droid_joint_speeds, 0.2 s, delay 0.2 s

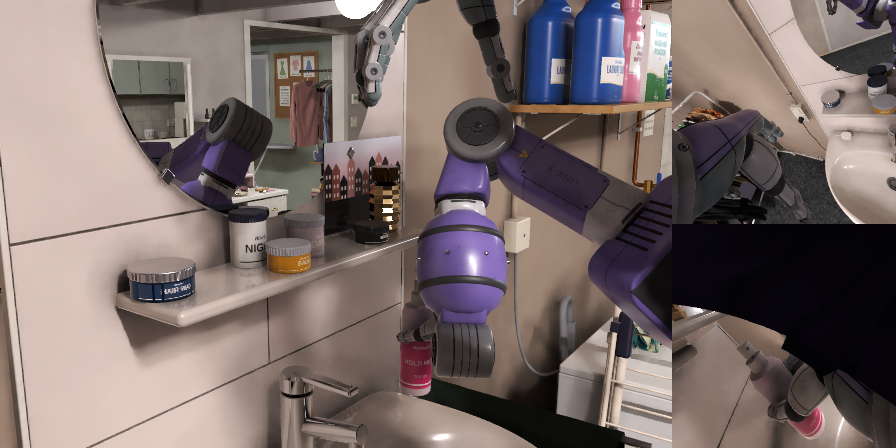R joints -25 142 8 134 -103 105 75, 319 -462 1062, 45 -82 -36, -88 -48 0, 43, tips 15 15 124, 21 72 125, 4 73 125, -12 71 121. L joints 163 7 -76 68 96 -109 64, 418 -41 1437, 0 0 -100, -100 0 0, 96, tips 15 12 123, 21 -106 124, 4 -106 125, -13 -107 122. Torso joints 456. Camera 574 512 1436, -12 -97 -20, -99 13 -1

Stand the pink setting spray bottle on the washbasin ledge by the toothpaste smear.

[-0.23, -0.09, -0.12, -0.32, -0.70, -0.29, -0.28, 0.71, 0.000, 0.000, 0.000, 0.000, 0.000, 0.000, 0.000, 0.000, 0.000, 0.000, 0.000, 0.000, -0.02, 0.02, 0.00, 0.02, 0.00, 0.01, 0.00, 0.00, 0.000, 0.000, 0.000, 0.000, 0.000, 0.000, 0.000, 0.000, 0.000, 0.000, 0.000, 0.000, 0.003]
